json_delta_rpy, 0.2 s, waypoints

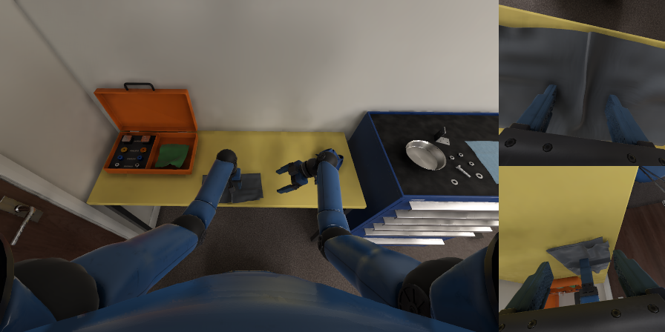R 534 -137 83, 2 68 -73, -100 3 0, 86. L 548 85 16, 0 0 -100, 0 100 0, 70. Base. Head 0 57. Camera 100 0 887, 54 0 -84, 0 -100 0

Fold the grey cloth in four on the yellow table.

{"right": {"position": {"x": 0.0, "y": 0.0, "z": -0.1}}, "left": {"position": {"x": 0.0, "y": 0.0, "z": -4.0}}, "base": {"forward": 0.1, "left": 0.0, "turn_left": 0.0}}
